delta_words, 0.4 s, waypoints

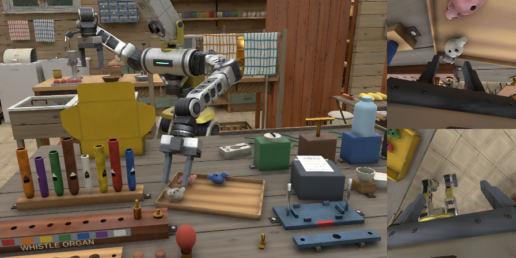R -452 153 1458, 0 100 0, -81 0 58, 110. L -60 404 809, -19 86 -48, 93 0 -36, 47. Base. Camera 469, -1 30 95, 100 2 0

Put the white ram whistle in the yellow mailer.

R right 0 L down 41 B500500500
